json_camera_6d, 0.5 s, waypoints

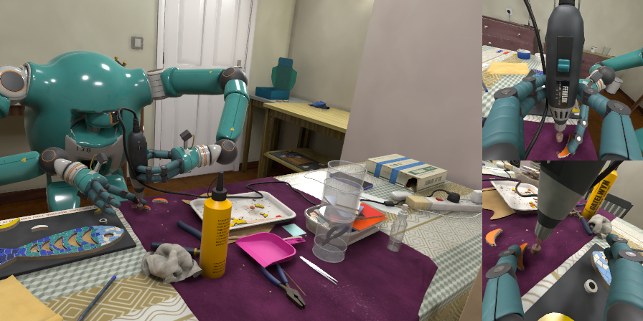R -285 110 858, 87 47 -15, -16 -3 -99, 126, tips 0 -75 145, 12 74 147, -12 74 146. L -249 15 843, -87 16 -47, -49 -48 73, 39, tips 0 28 145, 12 -29 146, -12 -28 146. Base. Camera 450, 11 -94 -32
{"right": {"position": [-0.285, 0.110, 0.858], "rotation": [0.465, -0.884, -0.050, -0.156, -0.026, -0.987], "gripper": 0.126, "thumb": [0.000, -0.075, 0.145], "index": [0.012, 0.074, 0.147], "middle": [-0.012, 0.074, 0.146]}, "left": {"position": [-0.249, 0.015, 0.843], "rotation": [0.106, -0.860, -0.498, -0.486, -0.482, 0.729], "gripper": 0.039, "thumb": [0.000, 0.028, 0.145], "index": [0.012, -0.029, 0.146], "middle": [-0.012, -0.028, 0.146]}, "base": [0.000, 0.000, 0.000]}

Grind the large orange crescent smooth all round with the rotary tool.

{"right": {"position": [-0.287, 0.121, 0.860], "rotation": [0.489, -0.872, -0.017, -0.148, -0.064, -0.987], "gripper": 0.126, "thumb": [0.000, -0.079, 0.144], "index": [0.012, 0.074, 0.147], "middle": [-0.012, 0.074, 0.147]}, "left": {"position": [-0.265, 0.016, 0.839], "rotation": [0.107, -0.861, -0.497, -0.485, -0.482, 0.730], "gripper": 0.024, "thumb": [0.000, -0.003, 0.131], "index": [0.012, -0.002, 0.137], "middle": [-0.012, -0.001, 0.137]}, "base": [0.000, 0.000, 0.000]}
